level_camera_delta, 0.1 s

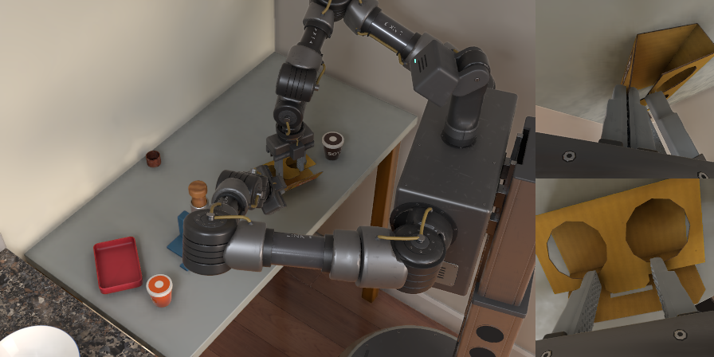R 35 1403 1379, 0 100 0, 88 0 48, 50. L 6 1409 1314, 32 70 64, -42 -50 76, 0. Camera 1465, -1 72 69, 100 2 0

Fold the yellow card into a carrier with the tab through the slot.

R502508506500500500508 L500501500500500500501
